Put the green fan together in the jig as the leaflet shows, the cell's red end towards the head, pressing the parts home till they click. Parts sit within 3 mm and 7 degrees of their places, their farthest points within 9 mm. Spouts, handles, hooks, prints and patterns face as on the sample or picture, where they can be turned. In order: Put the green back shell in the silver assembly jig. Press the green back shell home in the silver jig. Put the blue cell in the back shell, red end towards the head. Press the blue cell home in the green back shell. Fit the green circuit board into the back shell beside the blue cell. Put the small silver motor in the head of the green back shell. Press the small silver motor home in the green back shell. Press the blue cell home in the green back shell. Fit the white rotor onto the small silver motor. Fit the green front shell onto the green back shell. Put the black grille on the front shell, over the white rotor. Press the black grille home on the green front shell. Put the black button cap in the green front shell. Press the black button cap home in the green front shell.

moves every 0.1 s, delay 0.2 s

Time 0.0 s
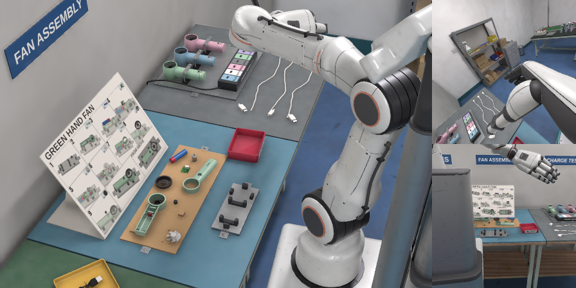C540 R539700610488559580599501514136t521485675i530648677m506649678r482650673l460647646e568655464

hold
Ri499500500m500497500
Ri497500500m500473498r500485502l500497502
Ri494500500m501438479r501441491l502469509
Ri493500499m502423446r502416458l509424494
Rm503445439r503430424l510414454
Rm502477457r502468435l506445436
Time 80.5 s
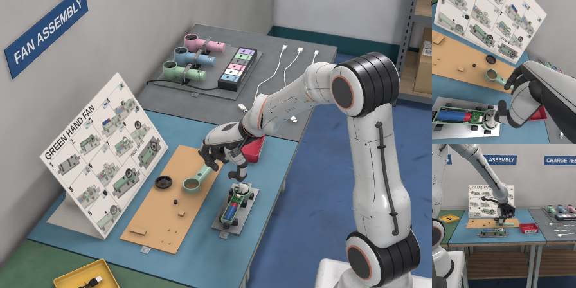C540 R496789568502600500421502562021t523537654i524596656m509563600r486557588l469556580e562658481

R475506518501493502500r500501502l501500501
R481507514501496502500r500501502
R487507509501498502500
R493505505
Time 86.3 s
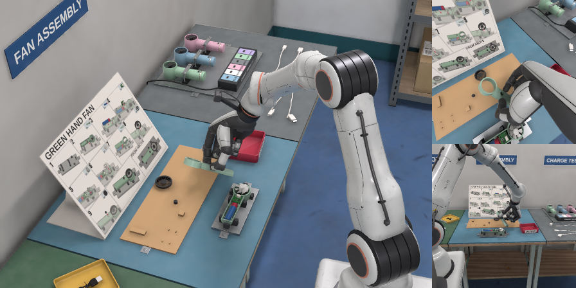C540 R488787569466576444469547583011t525542655i525587657m509564589r485561579l469559572e558667499

R507501491482523488500
R506500491483523487500
R506499490485523485500
R507499489486523484500
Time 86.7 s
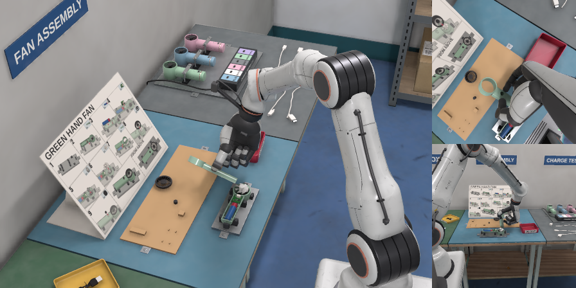C540 R491787565453563438507573568011t525542655i525587657m509564589r485561579l469559572e557669500

R506499489489523482500
R505498489491523481500
R504497488493523480500
R504497488494523480500
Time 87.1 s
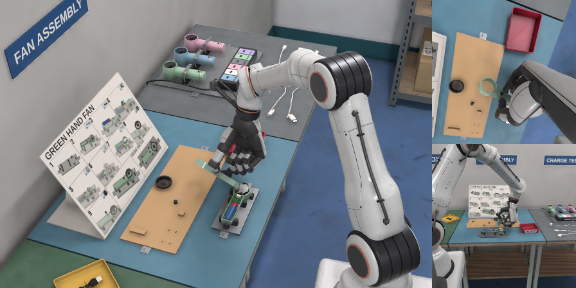C540 R494787561445562444546578542011t525542655i525587657m509564589r485561579l469559572e555668499

R504497487497523479500
R504497487500523478500
R503497485502522477500
R503497485504521477500
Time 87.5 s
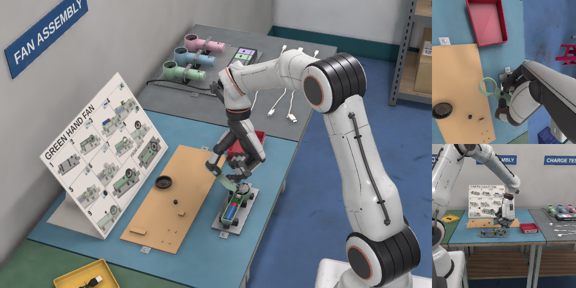C540 R496787557448575459578562513011t525542655i525587657m509564589r485561579l469559572e551668497

R503498484506521477500
R503498483508520477500
R504498480511519477500
R505499479512516478500
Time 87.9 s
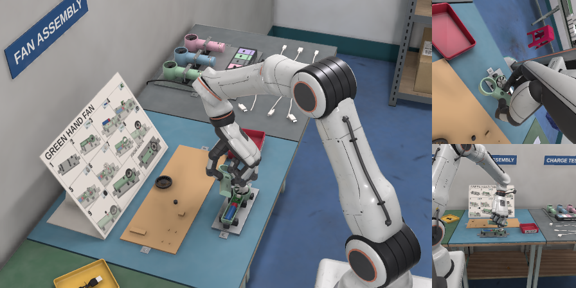C540 R499787553465592480594532485011t525542655i525587657m509564589r485561579l469559572e546668493

R508504478508511482500
R508509480503506488500
R506511488499502494500
R503510494498500497500
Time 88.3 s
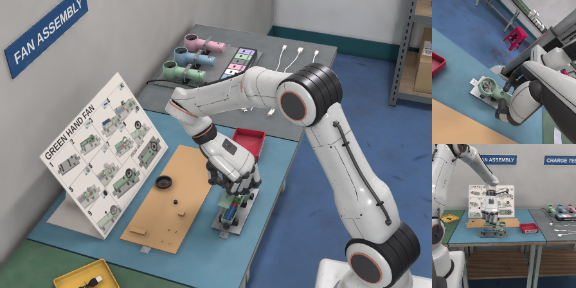C540 R503787545493600501593507465011t525542655i525587657m509564589r485561579l469559572e539670490

R501506499
R500502499
hold
R501500499
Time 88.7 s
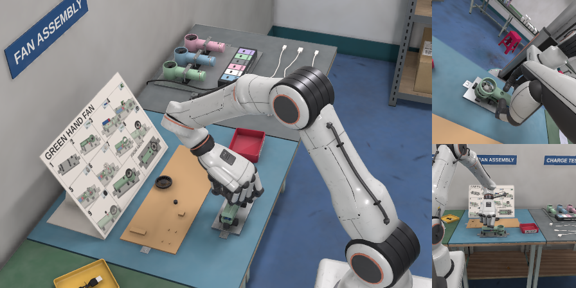C540 R505792542500600500593500463011t525542655i525587657m509564589r485561579l469559572e536672491

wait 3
R500500500
R500501501500501499500
R501502500
R501503500
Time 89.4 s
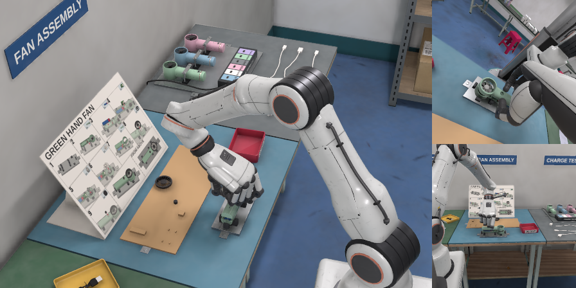C540 R505792542500600500593500463011t525542655i525587657m509564589r485561579l469559572e536672491

R501502500
R500502500
R500502499
R501502499
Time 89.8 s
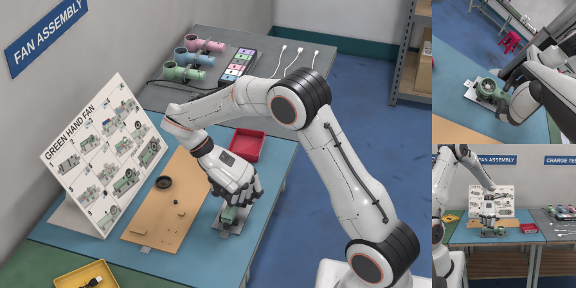C540 R505793543501600500593499462011t525542655i525587657m509564589r485561579l469559572e535673492

hold
hold
hold
R501502499t502515494i503486493m500500501r500500501l501500501
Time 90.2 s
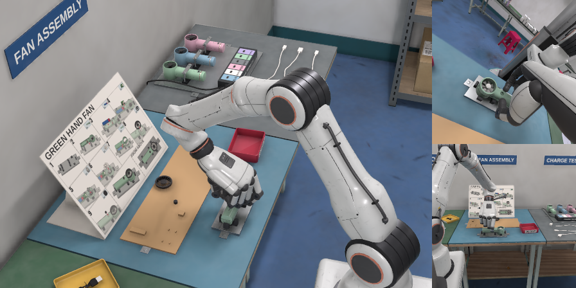C540 R505794543501600500593499463011t525542655i525587657m509564589r485561579l469559572e534673492

R501505499t502521492i503481490
R501507499t502521491
R501510499500500500500i504480489m500500499r500500499
R501513498l500500499
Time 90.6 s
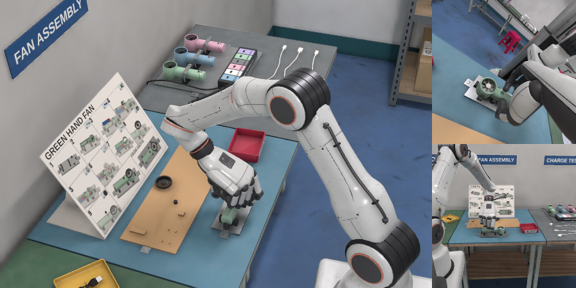C540 R505795543500600500593500462011t524542654i525587657m509564590r485561580l469559573e534673492

R501515498
R501517499
R501518499
R501518499
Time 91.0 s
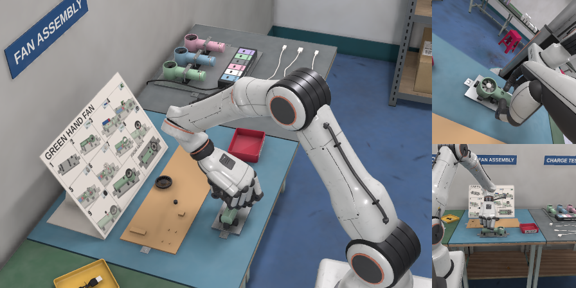C540 R505795543500600501593501462012t525542653i525587655m509564589r486561580l469559572e534674492

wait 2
R502512499t501511498i502489497
R502506499t500500501i500499500
R501500499t500499500i500501500
R501494500t500500499i499500500
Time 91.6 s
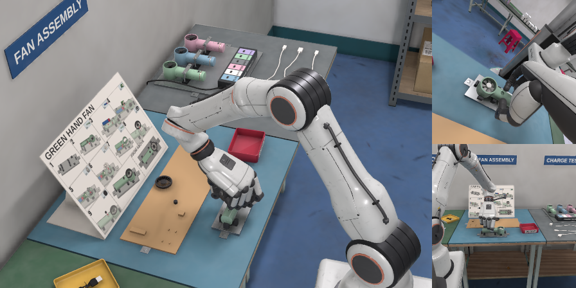C540 R505796542499600501593501462012t525542652i525587655m509564589r486561580l468559572e534674492

R501487500501500500500t500499499i500501500
R499483500502499502500t499495501i499507501m500499505r500498503l500499502
R492483504502496505500t498489505i498513502m500499508r501495505l501497508
R484485509502491507500i498513504m500499508r500498509l501498505
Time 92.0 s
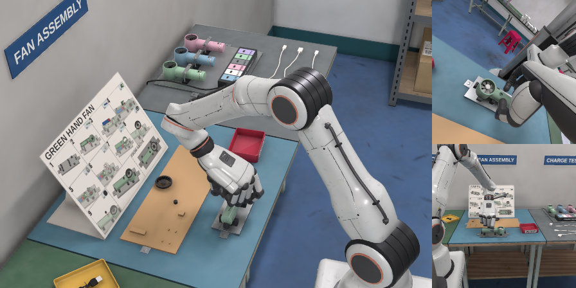C540 R505792543500600501593501462014t525541652i525588655m509564589r486561580l468559572e535673491

R480490513500482510500m500500509r500499506l502497505
R479495514498474512500m500500508r500499505l501498504
R482499513498471512500t500499501m500500506r500500503l501498504
R484500512498469511500t500500501r500500503
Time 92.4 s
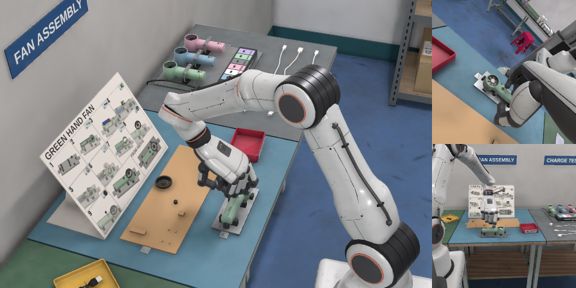C540 R497787547487599500597513482030t523531657i523602659m509562601r486557588l470556579e538669488

R485499511499469510500m500500501r500500503l501500502
R486499511500469509500m500500501r500500503l500501502
R487499510500469508500
R487500509501469507500l500501501
